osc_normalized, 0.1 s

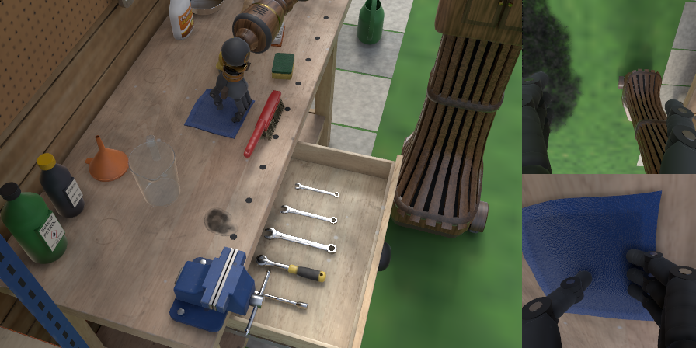R 444 -694 185, -1 -19 -98, 9 98 -19, 40, tips 0 -29 145, 23 28 147, 0 28 147, -23 29 147. L 436 370 454, 0 0 -100, 0 -100 0, 126, tips 0 76 145, 23 -74 147, 0 -74 147, -23 -74 147. Camera 1517 -174 1350, -58 -23 -78, -32 95 -5

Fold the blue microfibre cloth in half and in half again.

[0.008, 0.008, 0.024, 0.000, 0.000, 0.002, 0.34, 0.000, 0.000, 0.000, 0.000, 0.000, 0.000, 0.000, 0.000, 0.000, 0.000, 0.000, 0.000, -0.003, 0.007, 0.000, 0.000, 0.000, 0.002, -1.00, 0.000, 0.000, 0.000, 0.000, 0.000, 0.000, 0.000, 0.000, 0.000, 0.000, 0.000, 0.000]
